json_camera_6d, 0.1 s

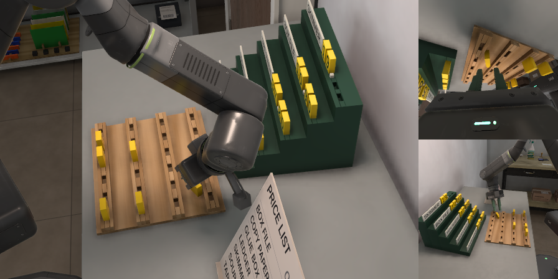R -27 63 1100, -30 26 92, -79 47 -39, 26. Base. Camera 901, -6 -69 -72
{"arm": {"position": [-0.027, 0.063, 1.100], "rotation": [0.534, 0.843, -0.060, -0.790, 0.473, -0.390], "gripper": 0.026}, "base": [0.000, 0.000, 0.000]}

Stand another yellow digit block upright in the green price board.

{"arm": {"position": [-0.028, 0.067, 1.104], "rotation": [0.536, 0.842, -0.060, -0.789, 0.474, -0.391], "gripper": 0.026}, "base": [0.000, 0.000, 0.000]}
